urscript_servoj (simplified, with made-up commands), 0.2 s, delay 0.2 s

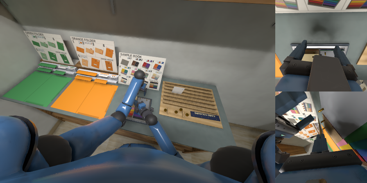R joints -32 -14 115 9 -27 -82, 476 53 73, 77 57 -29, -40 7 -91, 1. L joints -23 31 84 -1 -111 1, 577 13 62, 8 -1 -100, -36 -93 -2, 94. Torso joints 655. Base. Camera 103 4 731, 58 3 -81, 6 -100 0
right: servoj([-0.5612, -0.2513, 1.9999, 0.1619, -0.4765, -1.4370])
right: rq_move(251)
left: servoj([-0.3949, 0.5336, 1.4701, -0.0220, -1.9290, 0.0141])
left: rq_move(0)
set_torso([0.655])
set_base([0.000, 0.000, 0.0000])

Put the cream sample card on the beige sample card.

right: servoj([-0.5564, -0.2508, 1.9575, 0.1862, -0.4369, -1.4630])
right: rq_move(254)
